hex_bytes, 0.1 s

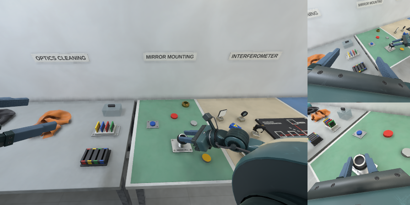R 142 446 360, -63 57 53, 65 0 76, 37. L -293 193 224, 34 48 81, 84 24 -49, 110. Base. Camera 529, 0 58 81, 100 0 0

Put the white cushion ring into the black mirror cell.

800800800800800800B5E800800800800800800000800800800
